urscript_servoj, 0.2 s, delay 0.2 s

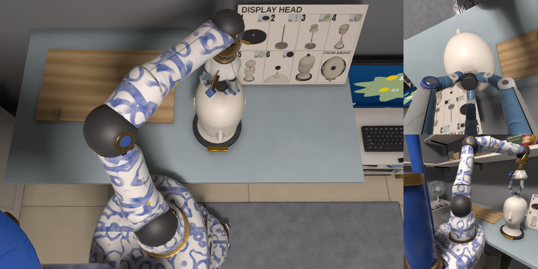R joints 146 -23 104 95 22 80 -83, 434 -167 324, -1 0 -100, 77 63 -1, 27, tips 0 -25 146, 17 10 146, -17 11 146. Torso joints 571. Base. Camera -29 -116 1213, 33 0 -94, 1 -100 0
servoj([2.5398, -0.3984, 1.8228, 1.6658, 0.3837, 1.3928, -1.4569])
rq_move(206)
set_thumb([0.000, -0.025, 0.146])
set_index([0.017, 0.010, 0.146])
set_middle([-0.017, 0.011, 0.146])
set_torso([0.571])
set_base([0.000, 0.000, 0.0000])

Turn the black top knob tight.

servoj([2.4781, -0.5613, 1.6102, 1.6690, 0.5566, 1.4707, -0.7619])
rq_move(235)
set_thumb([0.000, -0.014, 0.143])
set_index([0.004, 0.002, 0.139])
set_middle([-0.004, 0.002, 0.140])
